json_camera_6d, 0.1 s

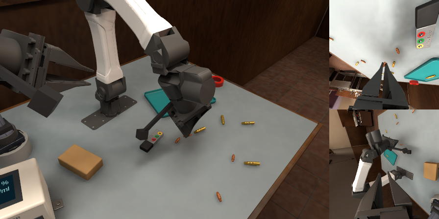R -126 -53 383, 52 0 86, -27 95 16, 19. L 56 66 670, 42 59 69, -40 -56 72, 6. Camera 527, 5 -78 -62
{"right": {"position": [-0.126, -0.053, 0.383], "rotation": [0.812, 0.318, -0.489, -0.272, 0.948, 0.164], "gripper": 0.019}, "left": {"position": [0.056, 0.066, 0.670], "rotation": [-0.813, 0.583, 0.002, -0.402, -0.563, 0.723], "gripper": 0.006}}

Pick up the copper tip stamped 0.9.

{"right": {"position": [-0.126, -0.053, 0.384], "rotation": [0.812, 0.318, -0.489, -0.272, 0.948, 0.164], "gripper": 0.019}, "left": {"position": [0.046, 0.061, 0.644], "rotation": [-0.877, 0.467, 0.111, -0.191, -0.551, 0.812], "gripper": 0.002}}
